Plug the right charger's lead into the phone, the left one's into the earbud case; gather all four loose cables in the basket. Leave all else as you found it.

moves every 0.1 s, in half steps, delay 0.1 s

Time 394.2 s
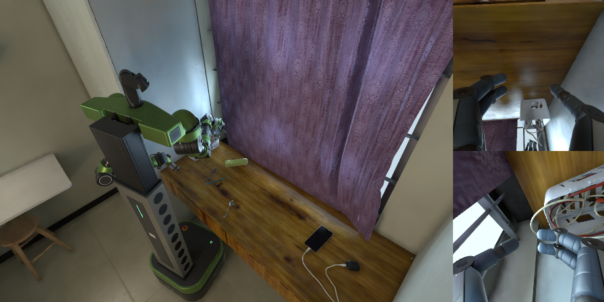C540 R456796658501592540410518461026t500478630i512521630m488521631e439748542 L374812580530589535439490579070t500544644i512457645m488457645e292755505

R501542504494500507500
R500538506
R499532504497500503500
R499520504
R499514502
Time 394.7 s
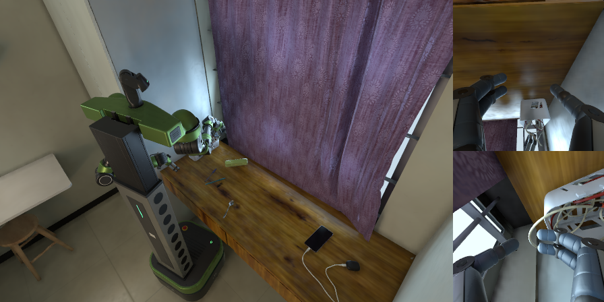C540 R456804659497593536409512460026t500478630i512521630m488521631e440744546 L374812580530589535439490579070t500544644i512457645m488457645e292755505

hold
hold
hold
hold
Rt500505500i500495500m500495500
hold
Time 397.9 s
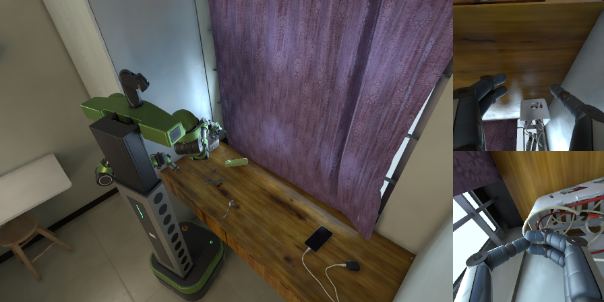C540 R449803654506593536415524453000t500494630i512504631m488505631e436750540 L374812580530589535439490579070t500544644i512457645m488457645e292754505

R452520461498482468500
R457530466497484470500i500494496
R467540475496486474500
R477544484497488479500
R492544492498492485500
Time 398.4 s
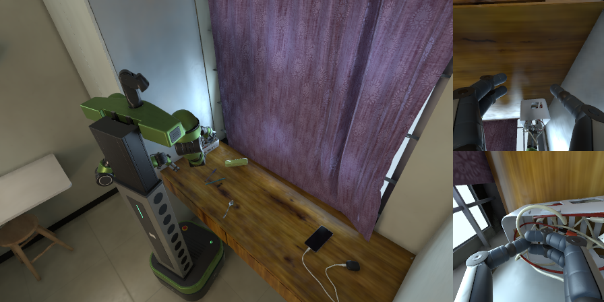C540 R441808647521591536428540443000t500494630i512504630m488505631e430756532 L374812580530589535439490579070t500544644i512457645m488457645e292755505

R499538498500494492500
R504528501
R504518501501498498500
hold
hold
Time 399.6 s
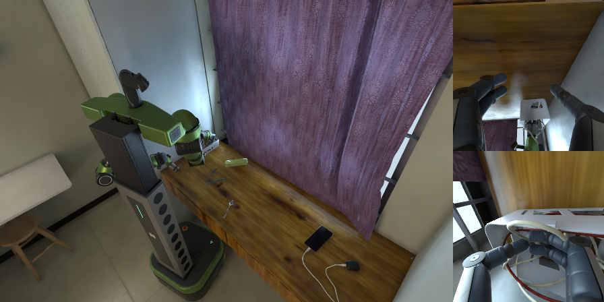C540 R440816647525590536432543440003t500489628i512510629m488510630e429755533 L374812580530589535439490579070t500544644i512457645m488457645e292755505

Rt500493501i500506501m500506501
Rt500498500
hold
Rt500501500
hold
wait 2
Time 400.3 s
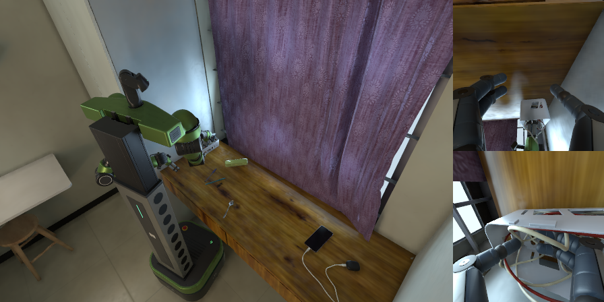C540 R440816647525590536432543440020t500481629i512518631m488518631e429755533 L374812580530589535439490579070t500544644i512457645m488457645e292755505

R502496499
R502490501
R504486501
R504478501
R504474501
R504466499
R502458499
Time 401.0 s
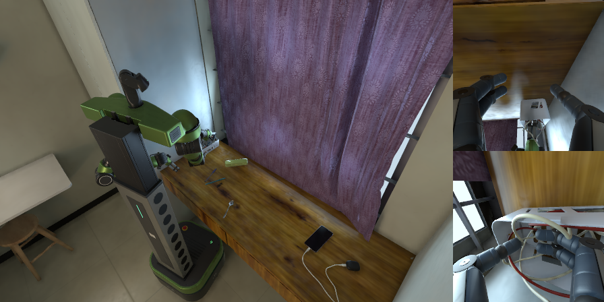C540 R441813648525590536432543440020t500481629i512518631m488518631e429755533 L374812580530589535439490579070t500544644i512457645m488457645e292755505

R501450496
R499440496
R496432493
R495426488498500501500
R495422480494500507500
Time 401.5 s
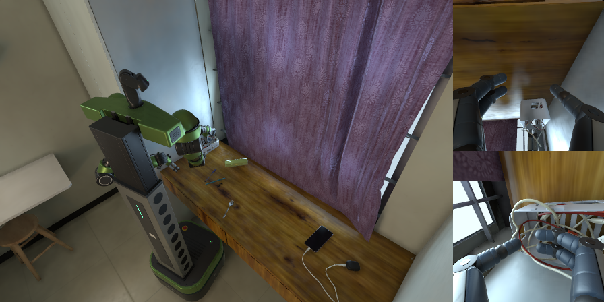C540 R441802648525590537432543441020t500481629i512518631m488518631e429756532 L374812580530589535439490579070t500544644i512457645m488457645e292755505

R493420471489498511500
R492424461485498517500
R486430453480498520500
R477442444477498523500
R470454440477498523500
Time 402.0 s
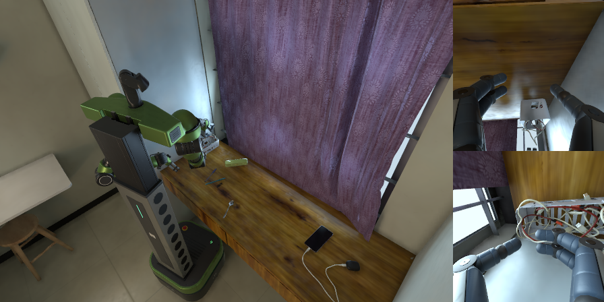C540 R439787642518594530430533437020t500481629i512518631m488518631e430757530 L374812580530589535439490579070t500544644i512457645m488457645e292755505

R468466442480498522500
R469478446482500520500
R474486458486500515500
R483492471489500510500
R490494483
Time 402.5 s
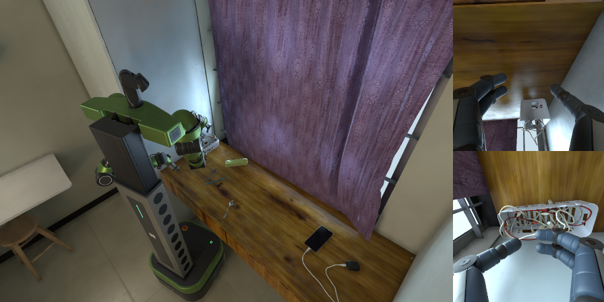C540 R433780631503598517427514433020t500481629i512518631m488518631e430758529 L374812580530589535439490579070t500544644i512457645m488457645e292755505

hold
hold
hold
hold
R497502497501504502500t500496500i500504500m500504500
R489504495505510505500
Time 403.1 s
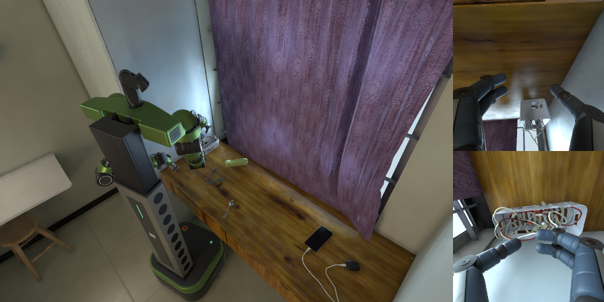C540 R431780629501599514426511433020t500481629i512518631m488518631e430758529 L374812580530589535439490579070t500544644i512457645m488457645e292755505

R478510490512522509500i500503500
R466514487517532513500
R455520482522544518500
R447524482525550523500
R445528481526552526500
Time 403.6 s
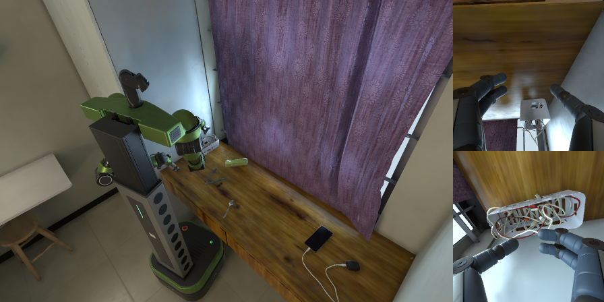C540 R426782628497597523416510447027t500477629i512522631m488522631e428760526 L374812580530589535439490579070t500544644i512457645m488457645e292755505

R448530484524548527500
R457532489519538524500
R468530496514528518500
R481532503508518510500
R489532510
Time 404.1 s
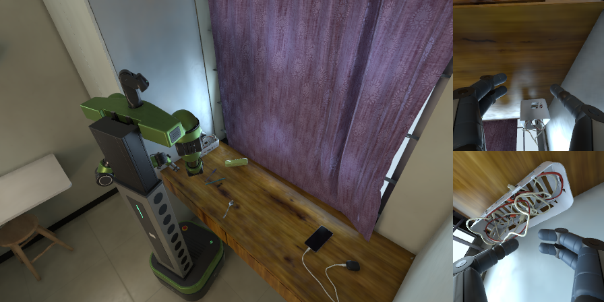C540 R416789626491591540403501477028t500477629i512522631m488522631e426763520 L374812580530589535439490579070t500544644i512457645m488457645e292755505

R493528511
R496524509
R498518506
R499512502
hold
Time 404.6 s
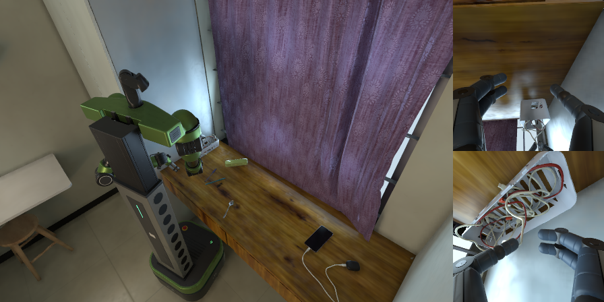C540 R414794628491591541402499481028t500477629i512522631m488522631e425763521 L374812580530589535439490579070t500544644i512457645m488457645e292755505

hold
hold
R505504495
R510510492
R513514489
R513514489
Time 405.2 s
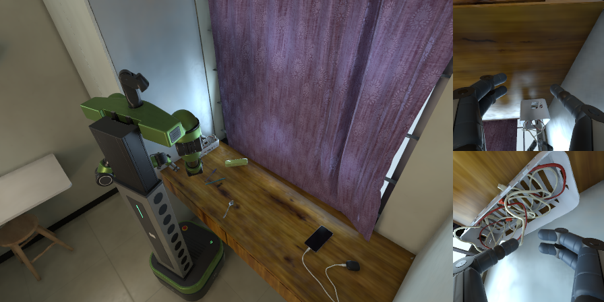C540 R415796628491591541402499480028t500477629i512522631m488522631e426763520 L374812580530589535439490579070t500544644i512457645m488457645e292755505

R509508490
hold
hold
hold
Rt500504500i500496500m500496500
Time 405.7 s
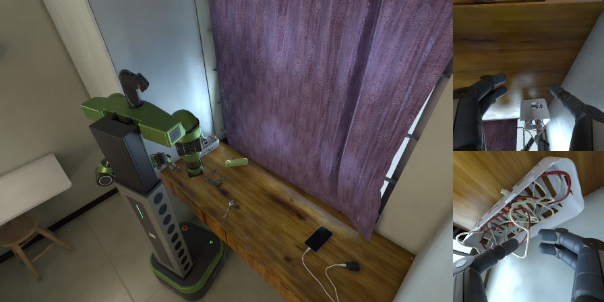C540 R416798627491591541402499480028t500477629i512522631m488522631e427764519 L374812580530589535439490579070t500544644i512457645m488457645e292755505

Rt500505500i500495500m500495500
Rt500505500i500495500m500495500
Rt500505500i500495500m500495500
Rt500505500i500495500m500495500
Rt500505500i500495500m500495500
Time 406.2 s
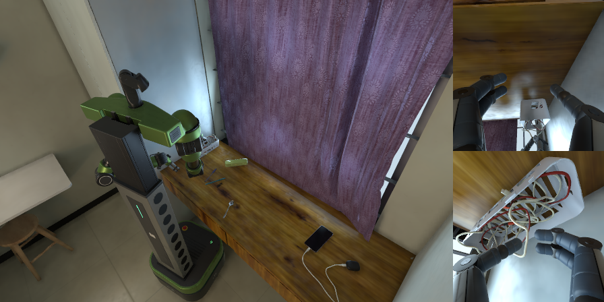C540 R416798627491591541402499480016t500483629i512516631m488517631e427764519 L374812580530589535439490579070t500544644i512457645m488457645e292755505

Rt500505500i500495500m500495500
Rt500505500i500495500m500495500
Rt500505500i500495500m500495500
Rt500505500i500495500m500495500
Rt500505500i500495500m500495500
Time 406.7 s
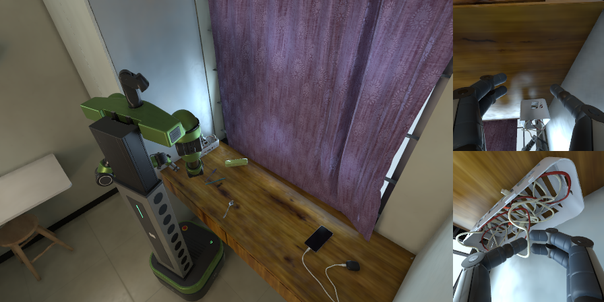C540 R416798627491591541402499480001t500491629i512509631m488509631e427764519 L374812580530589535439490579070t500544644i512457645m488457645e292755505

Rt500505500i500494500m500495500
Rt500503499i500494499m500494499
Rt500502499i500496499m500496499
Rt500506496i500495496m500496497
Rt500510493i500493494m500494495
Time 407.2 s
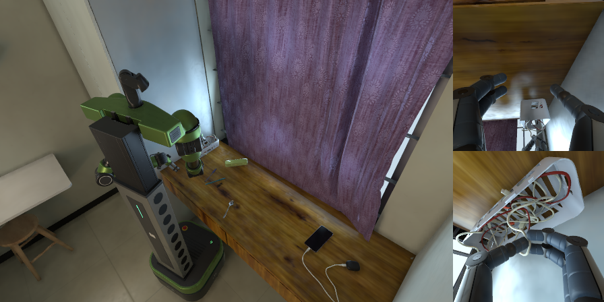C540 R416798627491591541402499480000t500493631i512506632m488504632e427764519 L374812580530589535439490579070t500544644i512457645m488457645e292755505

Rt500513491i500491493m500492494
Ri500491495
Rt500509494
Rm500494497
hold
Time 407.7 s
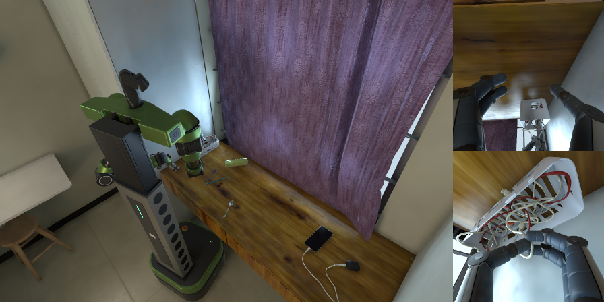C540 R416798627491591541402499480000t500496628i512505630m488502629e427764519 L374812580530589535439490579070t500544644i512457645m488457645e292755505

Rt500509494
hold
R499500498498498501500
R495500495494492500500
R490500491485482502500
R483502487474472504500
R475504483465460507500
R468510479458450512500
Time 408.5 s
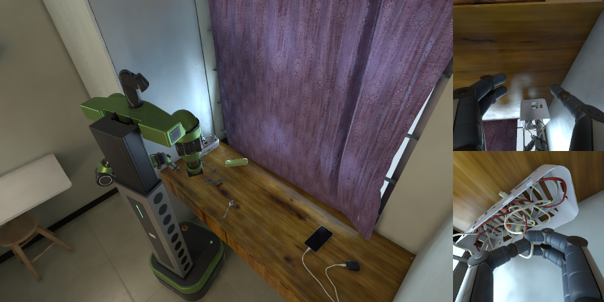C540 R414799625487593533404496473000t500496628i512505630m488502630e427763520 L374812580530589535439490579070t500544644i512457645m488457645e292755505

R465518476457444515500
R463526476458444520500
R468534479461448521500
R473544485470458521500
R481550493477468517500
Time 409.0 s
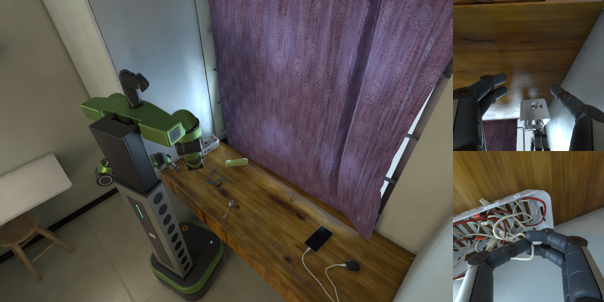C540 R407803621471596497421474444000t500496628i512504630m488502629e427758529 L374812580530589535439490579070t500544644i512457645m488457645e292755505

R490554497486480513500
R498552499
R500546500497496503500
R500538500499498502500
R500526500
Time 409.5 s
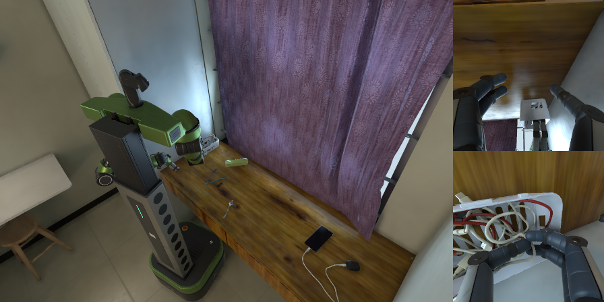C540 R404814620465592481433461437000t500496628i512504630m488502629e428754534 L374812580530589535439490579070t500544644i512457645m488457645e292755505

R501516498
hold
hold
hold
hold
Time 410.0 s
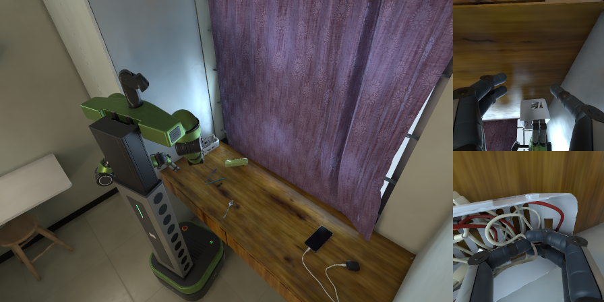C540 R404818620464591481434461436000t500496628i512504630m488502629e428754535 L374812580530589535439490579070t500544644i512457645m488457645e292755505

hold
hold
hold
hold
hold
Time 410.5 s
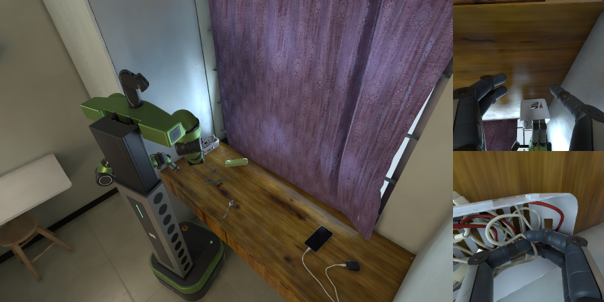C540 R404818620464592481433461436000t500496628i512504630m488502629e428754535 L374812580530589535439490579070t500544644i512457645m488457645e292755505

hold
hold
hold
hold
hold
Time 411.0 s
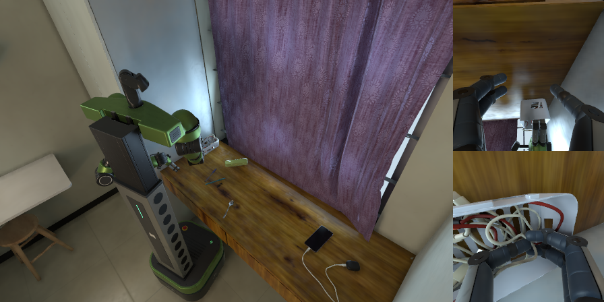C540 R404818620464592481433461436000t500496628i512504630m488502629e428754535 L374812580530589535439490579070t500544644i512457645m488457645e292755505

R502498501t500506495i500494496m500497497
R505498503t500494499i500505499m500508500
R507496504t500485500i500516500m500515500
R507496504t500481501i500521501m500519501
R507496504t500478502i500518501m500518502
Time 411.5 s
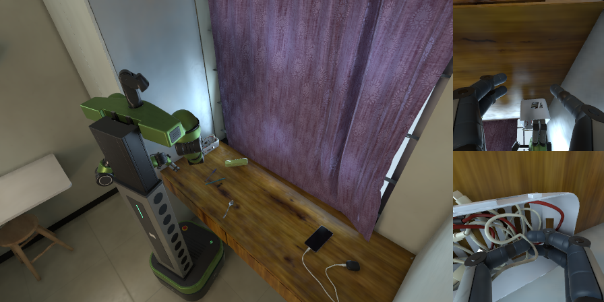C540 R405818621464592481433461436001t500491627i512509629m488508629e428753535 L374812580530589535439490579070t500544644i512457645m488457645e292755505

R507496504t500482501
R507496504t500487501i500507501
R507496504t500492501i500505501m500502500
hold
Rt500498500i500503500
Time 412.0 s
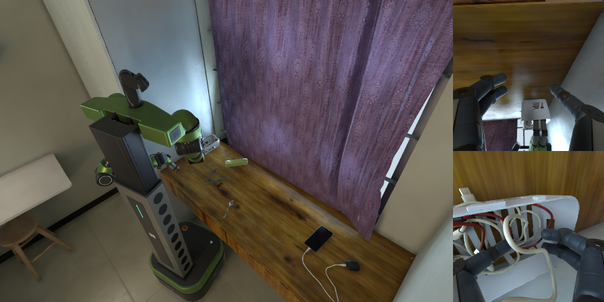C540 R406817622464592481433461436042t500467629i512527631m488526631e428753536 L374812580530589535439490579070t500544644i512457645m488457645e292755505

Rt500501500
Rt500502500i500501500
Rt500503500
Rt500503501
Rt500503501i500499501
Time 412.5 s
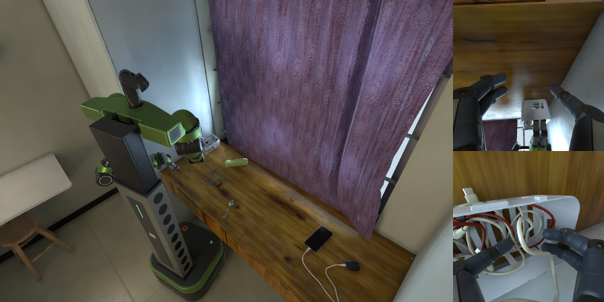C540 R406817622465592481433461436041t500469629i512528631m488526631e428752536 L374812580530589535439490579070t500544644i512457645m488457645e292755505

hold
Rt500501500i500499500
Rt500501500i500498500
hold
Rt500494500i500505500m500506500
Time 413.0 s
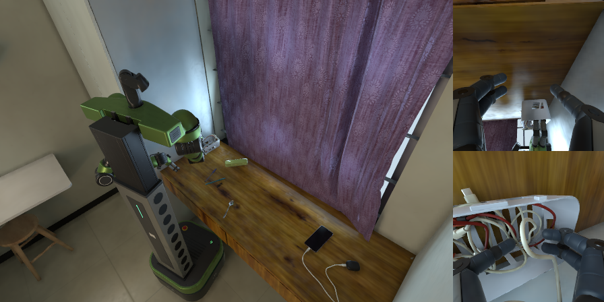C540 R406817622465592481433461436037t500473630i512527631m488526631e428752536 L374812580530589535439490579070t500544644i512457645m488457645e292755505

R502496499t500486509i500513509m500513509
R502494499t500484511
R502490499t500485510i500510508m500508507
R503486497t500489505i500507503m500505503
R503482497i500506502m500503502
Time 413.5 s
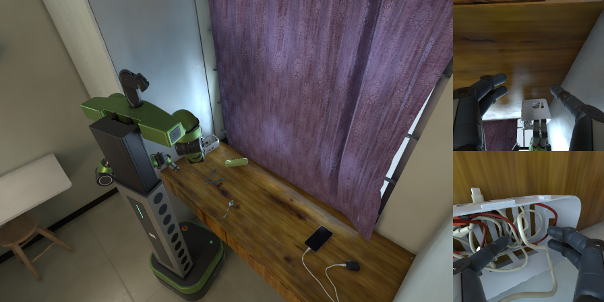C540 R407816622464592481433461436062t500459640i512537640m488538639e429752537 L374812580530589535439490579070t500544644i512457645m488457645e292755505

R505478497t500496501m500500501
R506474500t500499499m500499499
R508470500t500501499i500499499
R508464500t500503498i500497498m500499499
R510458501t500504499
